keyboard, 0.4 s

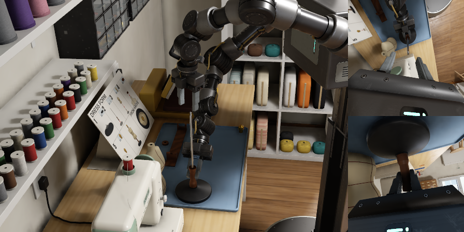R 16 1077 1443, -24 54 -81, 96 1 -28, 21. L 10 779 1445, -1 100 1, 70 2 -71, 55. Base. Camera 1167, -2 50 87, 100 5 0

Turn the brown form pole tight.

R> r1 e15 x21 L> a55 s2 i3 q29 j2 x1
